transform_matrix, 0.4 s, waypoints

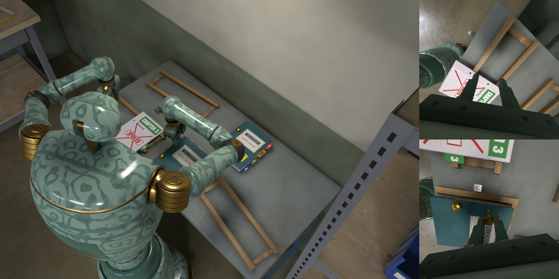R 422 -66 103, 0 -1 -100, 100 -4 0, 20. L 484 269 141, 0 0 -100, 100 0 0, 44. Base. Camera -377 -526 1353, 55 21 -81, 37 -93 1
right matrix: 0.041 0.999 -0.002 0.422 0.999 -0.041 -0.010 -0.066 -0.010 -0.001 -1.000 0.103; gripper: 0.020
left matrix: 0.000 1.000 0.003 0.484 1.000 0.000 -0.004 0.269 -0.004 0.003 -1.000 0.141; gripper: 0.044
base: 0.000 0.000 0.000

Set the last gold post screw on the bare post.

right matrix: 0.041 0.999 0.005 0.422 0.999 -0.041 -0.006 -0.063 -0.006 0.006 -1.000 0.093; gripper: 0.000
